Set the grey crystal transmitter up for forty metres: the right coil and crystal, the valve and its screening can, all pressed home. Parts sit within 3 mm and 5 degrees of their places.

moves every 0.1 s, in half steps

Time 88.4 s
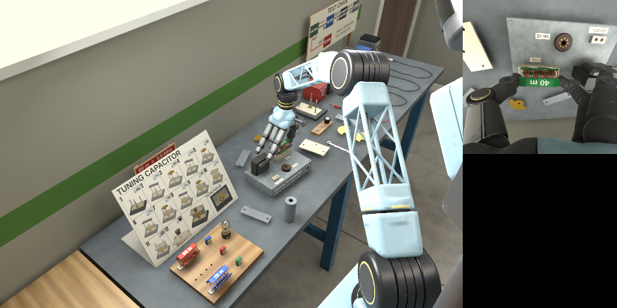C539 R546743565498600498428497431066t500453675i530616665m500543678r470616665e579616470

hold
R498500500t500519497i500504497m500469493r500504497
R498502500t500501500i500501500m500499500r500501500
Rt500499500m500500501
R498504500i500499501m500501500r500499501
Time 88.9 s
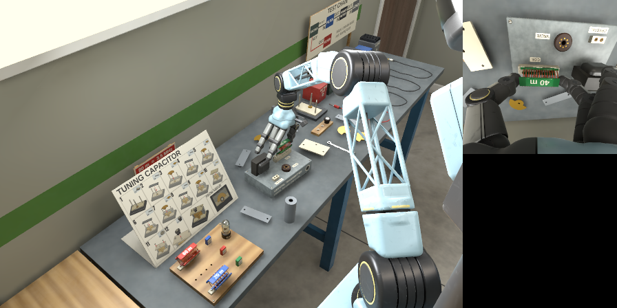C539 R546743565498600498428497431071t500451675i530616664m500545678r470616664e579617471

Rt500500499i500498502r500498502
R498500498t500499500
R500496498t500496500i500501500m500504500r500501500
R500492500t500492501i500506495m500509500r500506495
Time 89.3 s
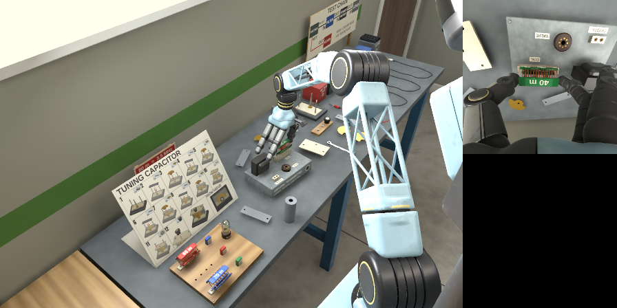C539 R546743565498600498428497431075t500448675i530615665m500547678r470615665e579616471

R500480500t500492501i500508493r500508493
R500468500t500496501i500507494m500505500r500507494
R500464500t500500501i500505496r500505496
R502470500t500502500
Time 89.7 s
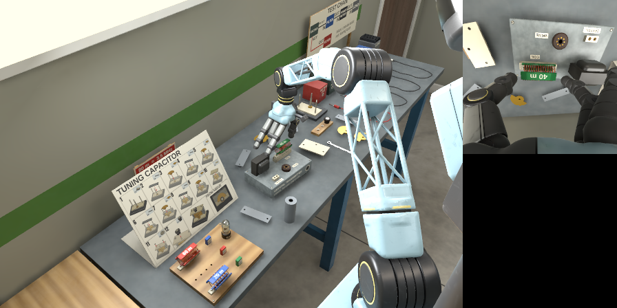C539 R546737565498600498428497431087t500443676i530624658m500553678r470624658e579614469

R500484500
Ri500500499
hold
Ri500501499r500500499
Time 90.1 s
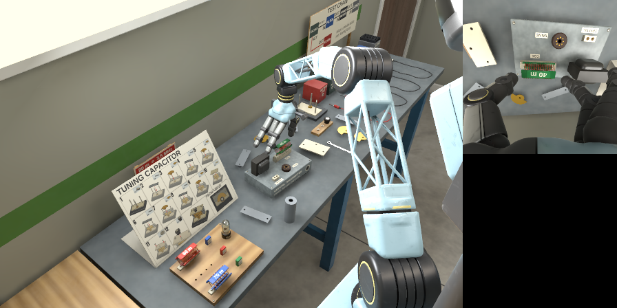C539 R546736565498600498428497431085t500444676i530623657m500553678r470624658e579613468

R502498498t500501500m500498500
R498486490500502500500t500505500m500495500r500501499
R491472475500506500500t500508500m500492500
R479472443500514500500t500511500m500490500
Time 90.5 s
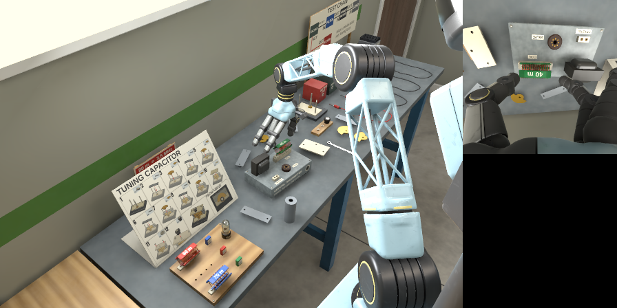C539 R545732562498600498426497433075t500449676i530625657m500548678r470625656e579611466

R468484415498520500500t500512500m500489500e479440445
R463492399498524502500t500512500m500488500e476438437
R460492396498528502500t500512500m500488500e478440435
R464492395498530500500t500512500m500488500
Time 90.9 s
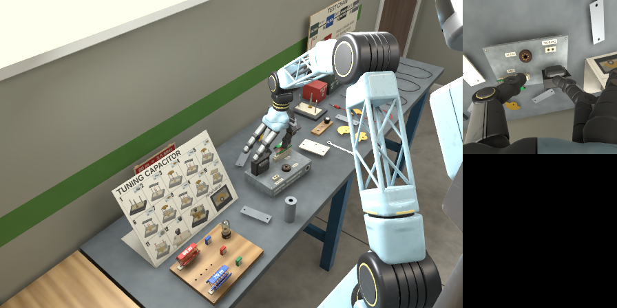C539 R537730540496600498415495448047t500463676i530625657m500534678r470625657e574598453

R462492395498532500500t500504499m500495499
R462496395498534502500t500515496i500495504m500478493r500495504
R462494395496536503500t500503500i500499500m500498500r500499500
R462494397496536503500t500503500m500497500
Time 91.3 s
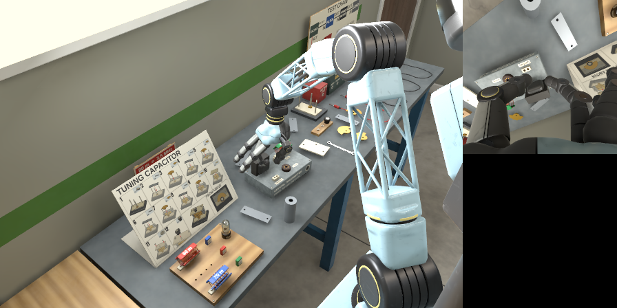C539 R529729518494600499404494471026t500472675i530622659m500522676r470622659e570587439

R460494398498536502500t500513497i500497502m500484495r500497502
R462496397498536502500t500500501i500502499m500504501r500502499
R462494397498538502500i500501500r500501500
R465496399498538502500i500503498r500503498
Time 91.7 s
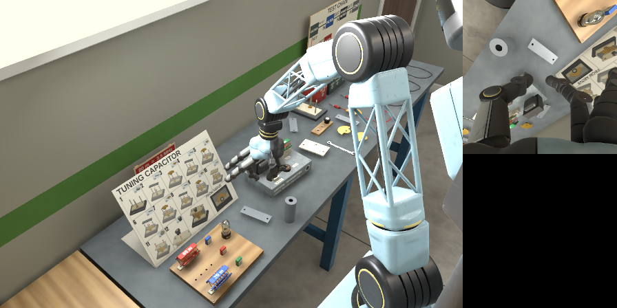C539 R522728500493600500400493495023t500475675i530624658m500521677r470624658e567579425

R465498399498536502500
R463500399498536502500
R460502398498536502500
R460508396498536502500
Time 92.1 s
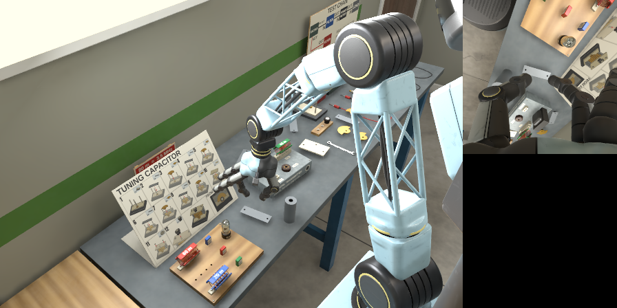C539 R513728475491600503404491525031t500472676i530625657m500527678r470625657e564574411

R462516397500536502500
R463528401500534502500
R463538403500532502500
R467550409500530502500
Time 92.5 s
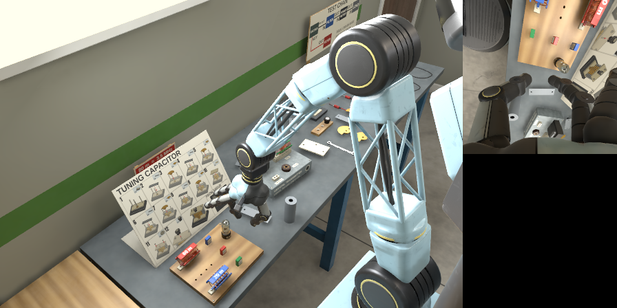C539 R505735455491599506413489548031t500472676i530625657m500527678r470625657e560572402

R470560414500528502500
R472566426500526502500
R476566437500522502500
R484550458500514502500
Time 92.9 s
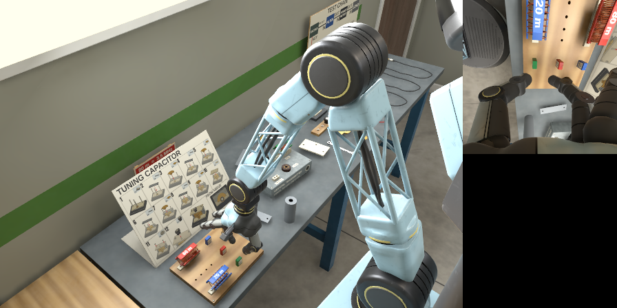C539 R500748440491599508423488563031t500472676i530625657m500527678r470625657e548575401

R493530475
R498512490498502500500
hold
R498500500500500500500
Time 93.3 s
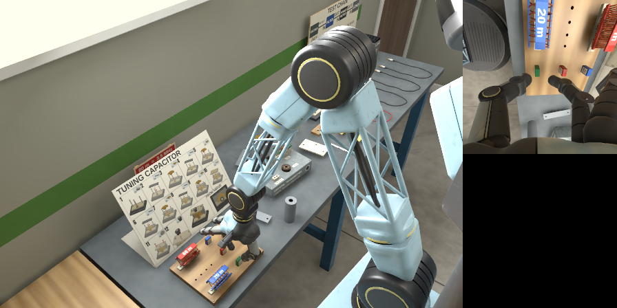C539 R499751438491599508424488564031t500472676i530625657m500527678r470625657e543577401

hold
hold
R502512500t500502500m500499500
R502528500t500505500m500496500
